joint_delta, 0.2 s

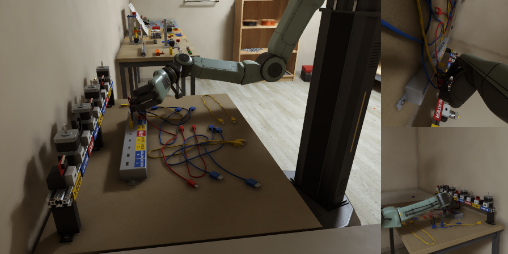R joints 14 17 83 62 -50 -138, 789 -31 72, 93 -13 -35, 17 98 7, 0, tips 22 43 128, 24 68 131, 8 55 75, -13 52 67. Torso joints 599. Base. Camera 979 885 434, -37 -82 -43, -91 41 -1

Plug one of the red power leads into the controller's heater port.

R498505503472487538501t501507497i501492496m500500500r500500500
